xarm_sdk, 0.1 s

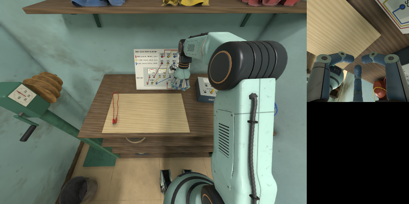R 527 31 1031, -19 -2 -98, 15 -99 -1, 20, tips 0 -18 132, 15 9 132, -16 9 133. Base. Camera 47 209 1521, 60 -1 -80, -1 -100 0
arm.set_servo_cartesian([527.3, 30.9, 1031.2, -179.5, 11.0, 8.5])
arm.set_gripper_position(117)
arm.move_thumb(0.0, -18.1, 132.3)
arm.move_index(14.9, 8.9, 132.4)
arm.move_middle(-15.5, 9.1, 132.6)
base.move(0.0, 0.0, 0.0)

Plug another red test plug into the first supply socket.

arm.set_servo_cartesian([508.3, 88.1, 1025.3, -174.1, 12.1, 16.2])
arm.set_gripper_position(116)
arm.move_thumb(0.0, -18.3, 132.7)
arm.move_index(14.8, 8.9, 132.5)
arm.move_middle(-15.4, 8.9, 132.8)
base.move(0.2, 0.0, 0.0)
